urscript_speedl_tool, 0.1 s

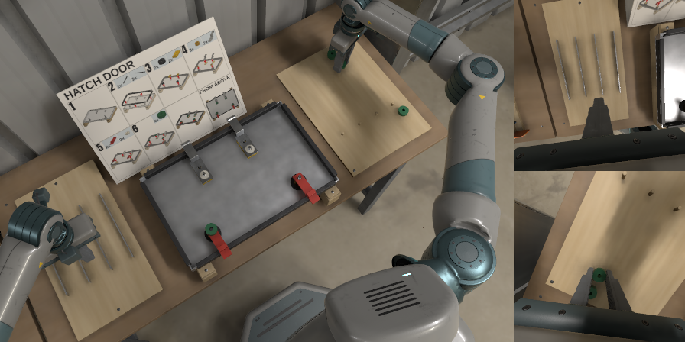R 254 1155 810, 0 100 0, -62 0 -78, 28. L -384 1032 207, 0 100 0, 85 0 53, 0. Base. Camera 1169, 0 93 37, 100 0 0

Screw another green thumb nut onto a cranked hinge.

speedl(in_tool([-0.007, 0.051, -0.055, 0.03, -0.02, -0.22]), a=5) # right
rq_move(219) # right
speedl(in_tool([0.000, 0.000, 0.000, 0.00, 0.00, 0.00]), a=5) # left
rq_move(255) # left
set_base([0.000, 0.000, 0.00])
